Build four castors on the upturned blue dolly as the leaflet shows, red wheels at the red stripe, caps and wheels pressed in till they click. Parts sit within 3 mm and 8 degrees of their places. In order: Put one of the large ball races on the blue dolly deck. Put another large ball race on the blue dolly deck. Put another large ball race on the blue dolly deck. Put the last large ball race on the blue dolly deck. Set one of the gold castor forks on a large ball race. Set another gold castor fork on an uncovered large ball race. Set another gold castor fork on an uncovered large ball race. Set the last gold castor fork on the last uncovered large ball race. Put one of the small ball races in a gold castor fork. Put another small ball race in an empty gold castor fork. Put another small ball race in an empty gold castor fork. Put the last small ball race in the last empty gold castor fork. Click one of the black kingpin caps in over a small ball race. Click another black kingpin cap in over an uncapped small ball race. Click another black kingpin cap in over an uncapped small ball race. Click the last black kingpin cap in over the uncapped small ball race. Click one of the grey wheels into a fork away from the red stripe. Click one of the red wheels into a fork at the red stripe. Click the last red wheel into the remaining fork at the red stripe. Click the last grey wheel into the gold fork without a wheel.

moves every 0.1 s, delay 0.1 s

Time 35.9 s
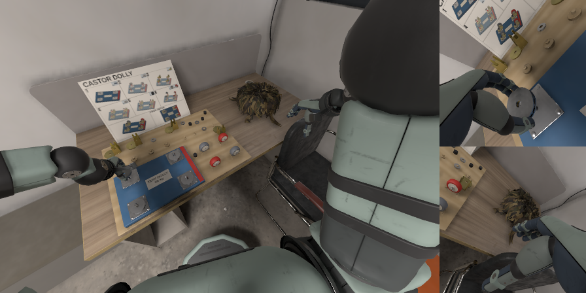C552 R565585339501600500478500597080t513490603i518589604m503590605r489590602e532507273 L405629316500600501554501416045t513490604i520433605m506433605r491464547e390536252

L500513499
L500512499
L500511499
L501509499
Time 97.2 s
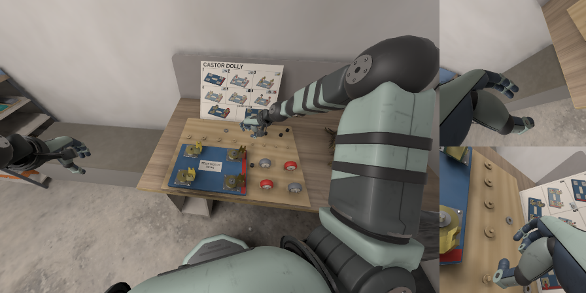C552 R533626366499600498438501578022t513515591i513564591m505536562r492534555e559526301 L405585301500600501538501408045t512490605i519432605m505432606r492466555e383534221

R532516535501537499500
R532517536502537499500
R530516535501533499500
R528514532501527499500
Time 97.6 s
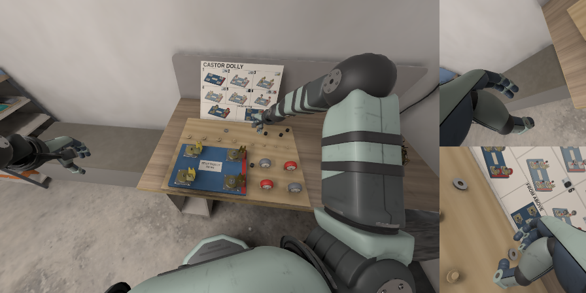C552 R548633384499600500493500600022t513515591i513564591m505536562r492534555e556536308 L405585301500600501538501408045t512490605i519432605m505432606r492466555e383534221

R522511524501519499500
R515508515501512499500
R507503507
hold
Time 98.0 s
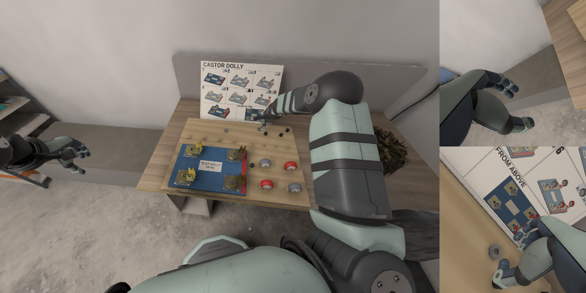C552 R555637391500600501513499599022t513515591i513564591m505536562r492534555e555542312 L405585301500600501538501408045t512490605i519432605m505432606r492466555e383534221

R500499499500500500500
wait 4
R501500499
hold
hold
hold
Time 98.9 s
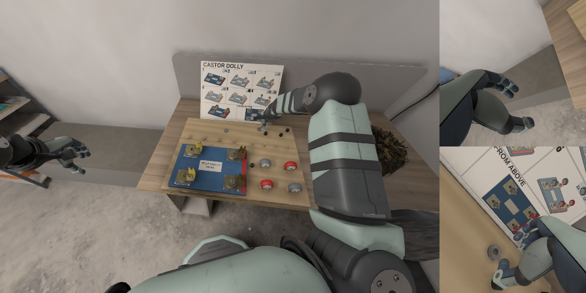C552 R555637391500600501513499599022t513515591i513564591m505536562r492534555e555543312 L405585301500600501538501408045t512490605i519432605m505432606r492466555e383534221

R500505500t500502500i500499500
R499512500t500504499i500496499m500500499r500500499
R499516500t500501500i500499500m500501500r500500501
R500516500t500503499i500498499m500500499r500500499
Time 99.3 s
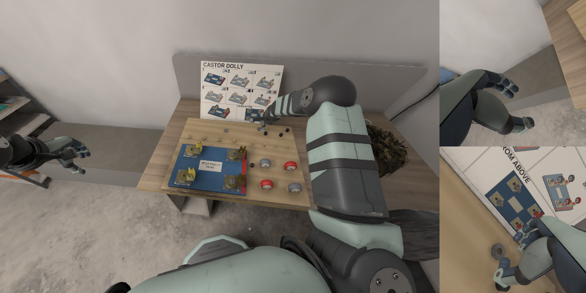C552 R555642392500600501513499599019t513517590i514562591m505536562r492534555e554546313 L405585301500600501538501408045t512490605i519432605m505432606r492466555e383534221

R501514499t500499500i500499501m500500501r500500501
R501511499t501503500i501496501
R500506499i500496501
Rt501504500i501495500
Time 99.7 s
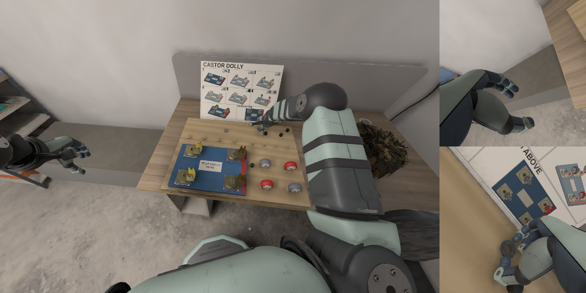C552 R555646392500600501513499599016t514519590i514559591m505536563r492534556e554550315 L405585301500600501538501408045t512490605i519432605m505432606r492466555e383534221

Ri500495500
Rt500503500
Rt500500501
Rt500500499i500498499m500500499r500500499
Rt500502498i501496498m500500497r500500498
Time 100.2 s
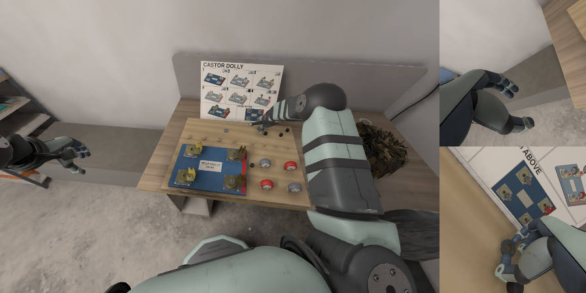C552 R555646392500600501513498599012t514522591i514557592m505536563r492534556e554550315 L405585301500600501538501408045t512490605i519432605m505432606r492466555e383534221

Rt500504498i501495498r500500497
Rt501505499i501494499m500500497
R500500498m500500497r500500498
R500497498r500500498
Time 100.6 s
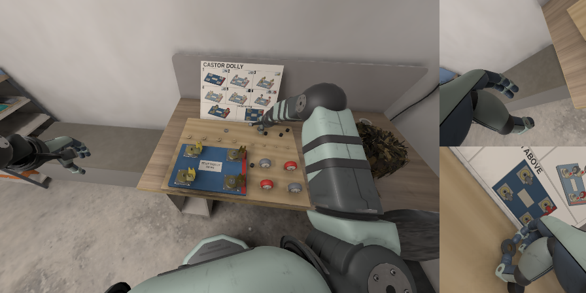C552 R555646392500600501513499599011t514522590i515556591m505536560r492534553e554550315 L405585301500600501538501408045t512490605i519432605m505432606r492466555e383534221

R500494498m500500497r500500498
R499488498500499500500r500500498
R495484497501498500500t500502499i500498499m500500497r500500498
R483483492501494500500m500501499r500501498
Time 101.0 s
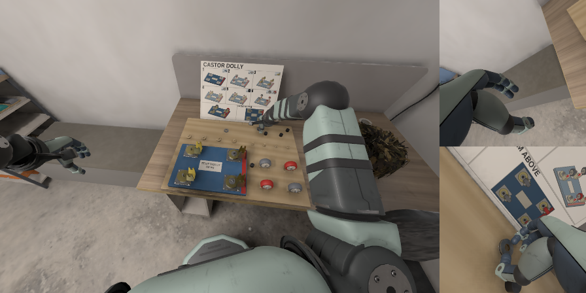C552 R554643392500600501512499599010t515522591i515555591m505537556r492534550e554546313 L405585301500600501538501408045t512490605i519432605m505432606r492466555e383534221

R471484486500489500500r500501499
R461485481499485500500m500500501r500501501
R456486479500482500500t499501499m500500502
R454487478500479500500
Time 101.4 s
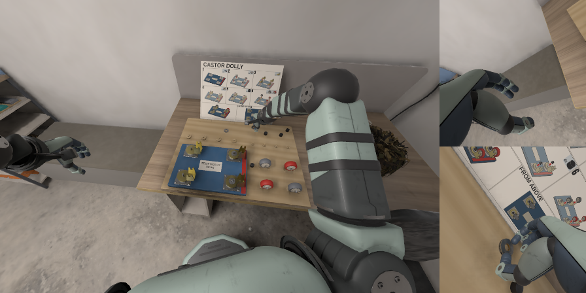C552 R543637387500600501498499600010t515523590i514555591m505537555r492535549e551540311 L405585301500600501538501408045t512490605i519432605m505432606r492466555e383534221

R455488478499478500500
R455488479499477500500
R454488479500476501500
R455488478500475501500
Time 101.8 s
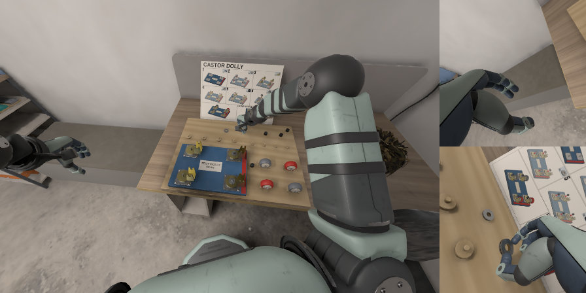C552 R523632378500600501466500594010t514523590i514555591m505537557r492535550e545533307 L405585301500600501538501408045t512490605i519432605m505432606r492466555e383534221

R455487478499474501500
R455487479499475500500
R455487479500475500500
R455488479500476501500
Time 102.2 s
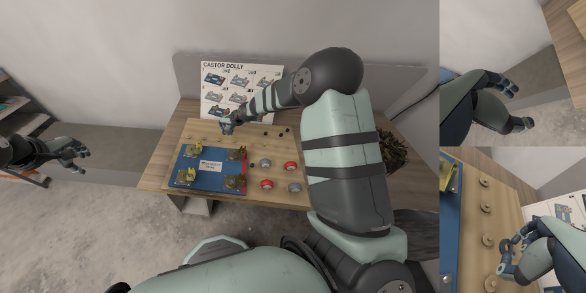C552 R503627369500600500434500575010t514523590i514555591m505537557r492535550e540530304 L405585301500600501538501408045t512490605i519432605m505432606r492466555e383534221

R455488479499477501500
R455490478499478500500
R455492478500480500500
R458496480500483501500
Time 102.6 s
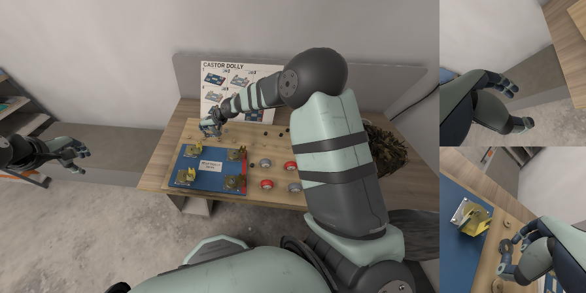C552 R481622359500600500410500544010t514523590i514555591m505537557r492535550e531531302 L405585301500600501538501408045t512490605i519432605m505432606r492466555e383534221

R464502483500486501500
R476508488500490500500
R488512493500494500500
R497508498500497501500
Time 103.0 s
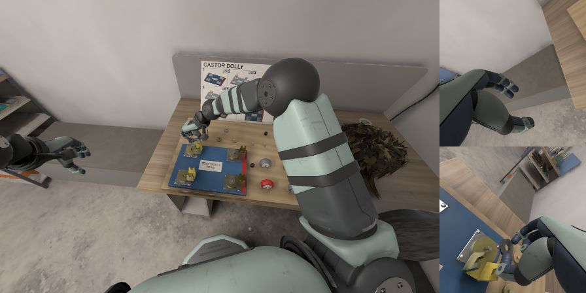C552 R468623353500600500404501528010t514523590i514555591m505537557r492535550e526534303 L405585301500600501538501408045t512490605i519432605m505432606r492466555e384534221

hold
hold
hold
R500500500496501500500
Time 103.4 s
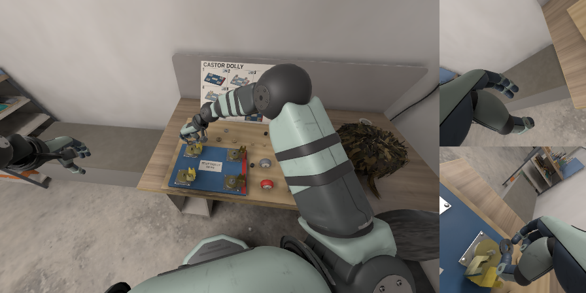C552 R466625352500600500403500525010t514523590i514555591m505537557r492535550e525536304 L405585301500600501538501408045t512490605i519432605m505432606r492466555e383534221

R500502501491501500500
R501506501489501501500
R502509501490501501500
R501511500494501501500
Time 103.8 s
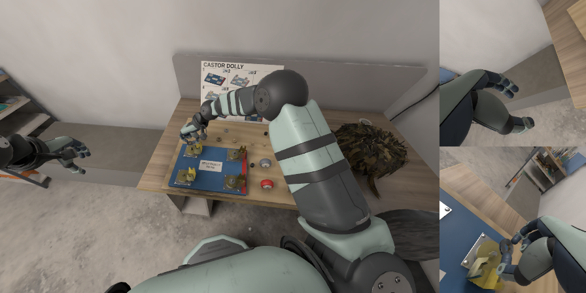C552 R466627353499599487404503526010t514523590i514555591m505537557r492535550e528542308 L405585301500600501538501408045t512490605i519432605m505432606r492466555e383534221

R501512500
R501514499
R501515499
R501513499
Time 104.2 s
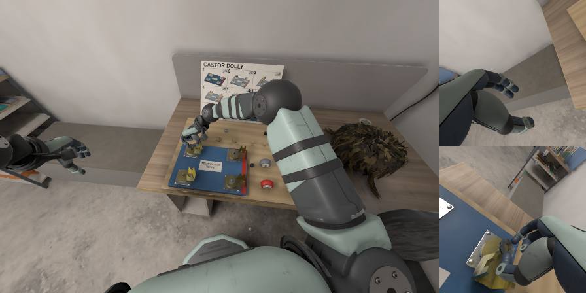C552 R466633353499599484404503527010t514523590i514555591m505537557r492535550e527546310 L405585301500600501538501408045t512490605i519432605m505432606r492466555e383534221

R501511499t501500500
R501507499
hold
Rt500502499
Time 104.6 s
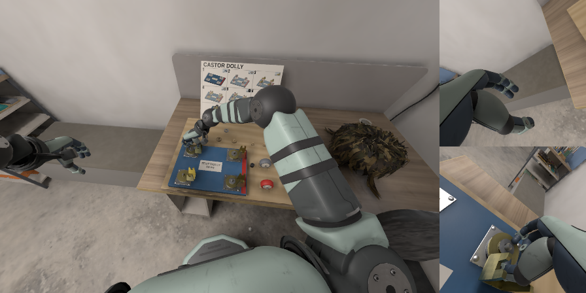C552 R466637353498599484404503527011t515522590i515555591m505537557r492535550e527549311 L405585301500600501538501408045t512490605i519432605m505432606r492466555e383534221

Ri501497499m500500499
Ri500497499r500500499
Rt500501500i500499500r500500499
Rt500499500i500501500m500500501r500500501
Rm500500501r500500501
